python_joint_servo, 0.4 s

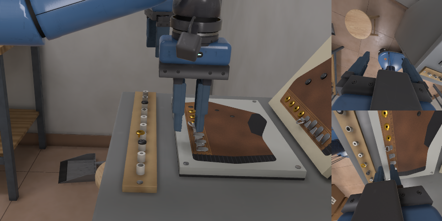R joints 0 14 94 0 -108 -77, 521 -215 37, 0 0 -100, 97 -22 0, 21. L joints -1 22 84 0 -106 1, 567 203 48, 0 0 -100, 0 -100 0, 94. Torso joints 842. Base. Camera 350 -703 266, 25 89 -38, 97 -24 5
right.servo_j([-0.004, 0.249, 1.636, -0.003, -1.881, -1.343])
right.gripper.move(0.021)
left.servo_j([-0.026, 0.387, 1.470, 0.000, -1.857, 0.025])
left.gripper.move(0.094)
torso.move(0.842)
base.move(0.000, 0.000, 0.000)

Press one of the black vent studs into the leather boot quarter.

right.servo_j([-0.002, 0.077, 1.857, -0.003, -1.934, -1.345])
left.servo_j([-0.025, 0.391, 1.463, 0.000, -1.854, 0.025])
